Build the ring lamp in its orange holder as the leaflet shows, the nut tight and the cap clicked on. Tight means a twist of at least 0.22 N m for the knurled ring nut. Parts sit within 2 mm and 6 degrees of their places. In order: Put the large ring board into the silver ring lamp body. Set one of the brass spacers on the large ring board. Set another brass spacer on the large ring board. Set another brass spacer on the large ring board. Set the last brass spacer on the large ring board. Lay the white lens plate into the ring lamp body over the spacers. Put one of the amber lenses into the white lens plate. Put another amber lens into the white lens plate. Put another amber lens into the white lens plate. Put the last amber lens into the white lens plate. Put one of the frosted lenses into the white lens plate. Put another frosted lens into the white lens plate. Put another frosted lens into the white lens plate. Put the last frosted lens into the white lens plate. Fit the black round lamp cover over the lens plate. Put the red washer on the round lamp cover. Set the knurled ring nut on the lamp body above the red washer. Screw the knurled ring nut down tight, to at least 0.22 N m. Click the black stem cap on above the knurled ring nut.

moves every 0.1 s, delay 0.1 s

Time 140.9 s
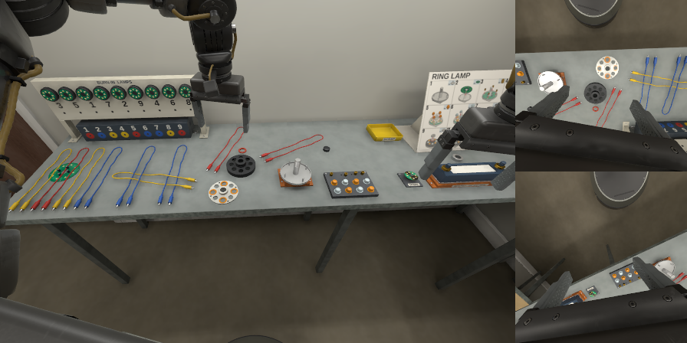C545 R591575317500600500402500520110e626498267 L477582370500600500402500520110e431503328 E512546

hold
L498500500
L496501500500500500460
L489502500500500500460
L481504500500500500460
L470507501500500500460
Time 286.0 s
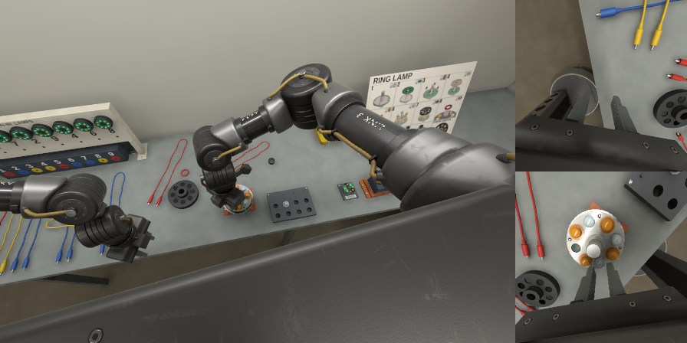C560 R475671317500600500583500444021e526577339 L416672283500600500520500598038e364569280 E485560

R508481501500508500500e503478508
R516480502500513500505e511476511
R524484502500517500500
R534491503500519500500
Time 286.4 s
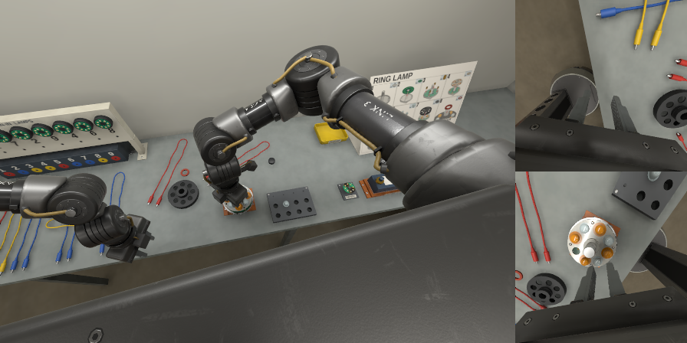C560 R481664317500600500573500432021e530570343 L416672283500600500520500598038e364569280 E485560

R542499505500520500500
R549506507500520500500
R552511506500519500500
R553513506500519500500
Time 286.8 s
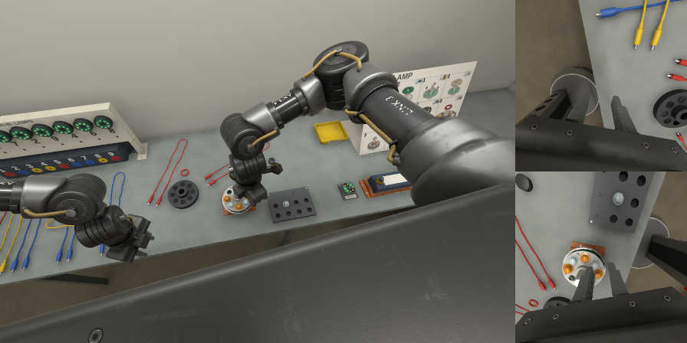C560 R498666319500600500553501415026e546572347 L416672283500600500520500598038e364569280 E485560

R552513506499519500500e551507502
R546513506499519500500
R538512505500519500500
R530513503500518499500
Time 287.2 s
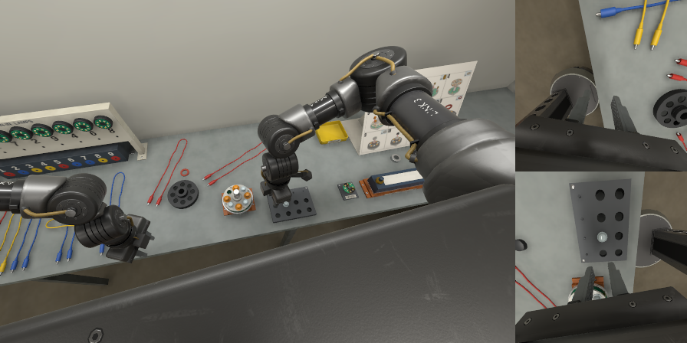C560 R516671322499600500530500404026e565575347 L416671283500600500520500598038e363569280 E485560

R522513502500517499500
R513511502500512500500
R506509501500507500500
R502506501
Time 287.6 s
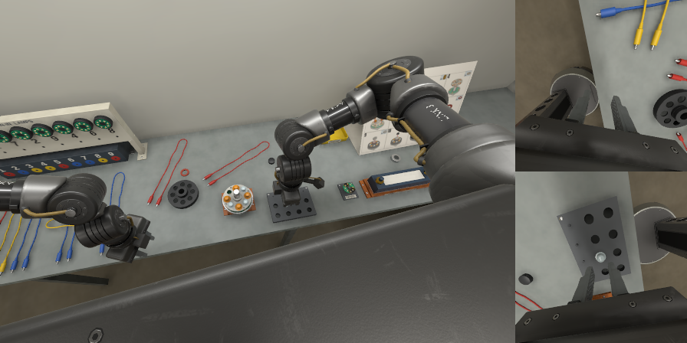C560 R523675322500600500513500401026e572578345 L416671283500600500520500598038e364569280 E485560

R500503500
hold
hold
hold
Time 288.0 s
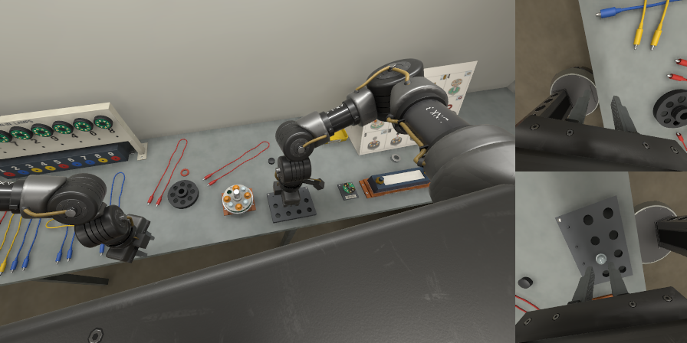C560 R523676322500600500512500401026e572579345 L416671283500600500520500598038e364569280 E485560

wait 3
R500507499
R500514498
R501518498
R500515500
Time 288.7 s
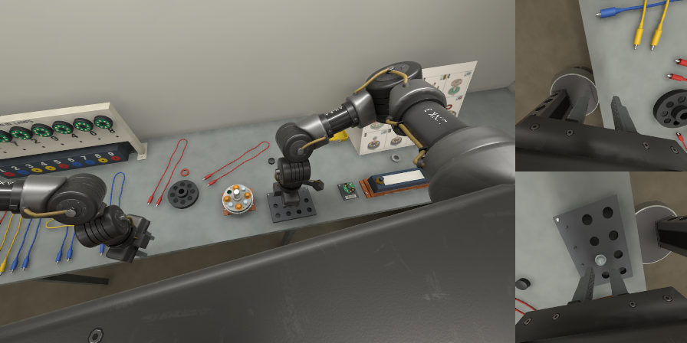C560 R523679322500600500512500401026e572582344 L416671283500600500520500598038e364569280 E485560

R500510500
hold
hold
R500499500500500500487
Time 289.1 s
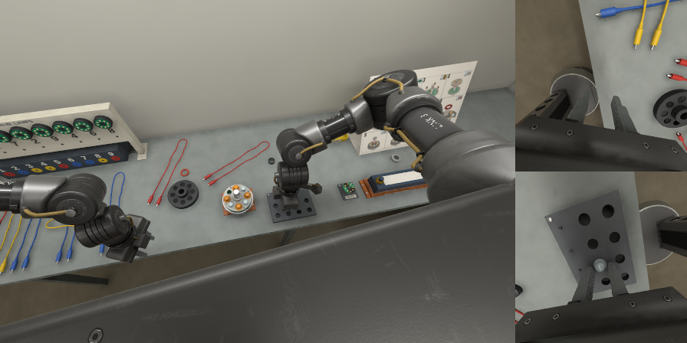C560 R523683322500600500512500401026e572584343 L416671283500600500520500598038e364569280 E485560

hold
hold
hold
R500498500
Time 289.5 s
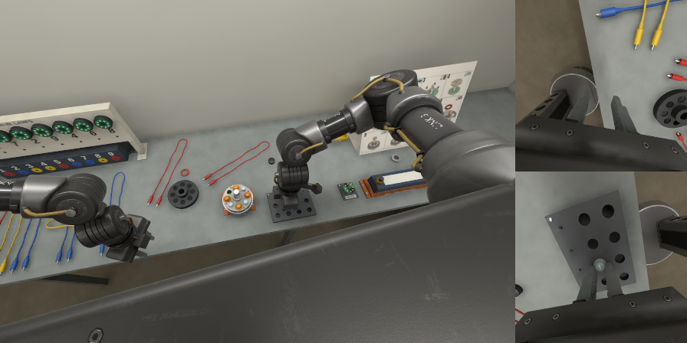C560 R523682322500600500512500401016e572584344 L416671283500600500520500598038e364569280 E485560

R500489500
R500479500
R497470500500503500500e496478508
R493469501500506500500
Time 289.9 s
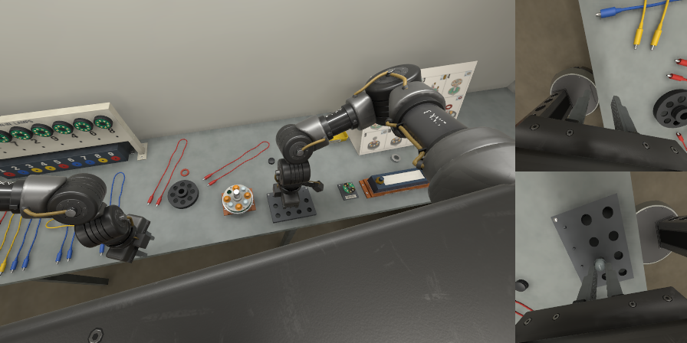C560 R522676322500600500511500401016e572579345 L416671283500600500520500598038e363569280 E485560

R484472503500511500500
R475479505500514500500
R464484506500516500500e463484506
R455485508500517500500e453478506
